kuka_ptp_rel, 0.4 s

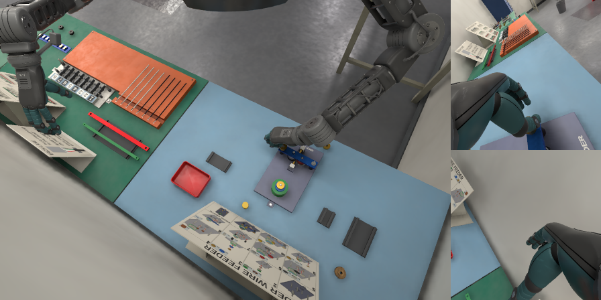R joints -30 59 47 129 66 -80 14, 403 -468 411, 0 0 -100, 100 0 0, 96, tips 15 -12 123, 21 106 124, 4 106 125, -13 107 122. L joints 30 52 -69 102 87 -56 -77, 332 156 76, 0 0 -100, 33 95 0, 27, tips 29 -33 121, 24 -75 125, 7 -75 125, -10 -40 66. Torso joints 525. Base. Camera 751 64 974, -40 -12 -91, -6 99 -10

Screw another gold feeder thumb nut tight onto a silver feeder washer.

R: PTP_REL {A1 0.07, A2 0.11, A3 -0.13, A4 -0.02, A5 -0.02, A6 0.09, A7 0.13}
L: PTP_REL {A1 -0.04, A2 0.24, A3 0.09, A4 0.01, A5 0.18, A6 -0.03, A7 -0.26}
L: GRIP(66.0)
L: SET_thumb({thumb_x -9.5, thumb_y 12.3, thumb_z -2.9})
